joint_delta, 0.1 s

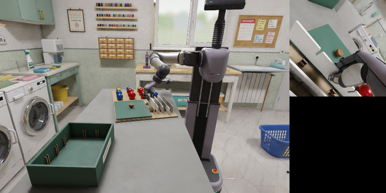R joints 93 117 73 140 -139 -84 95, 291 -418 959, 0 0 -100, 38 -92 0, 1, tips 13 32 105, 20 46 105, 6 46 105, -9 35 52. Torso joints 822. Base. Camera 1242 -291 1315, -93 -15 -34, -17 99 2

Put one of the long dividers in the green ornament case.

R502501504501504497497499t500505499i500498499m500499499r500500500 B500500500
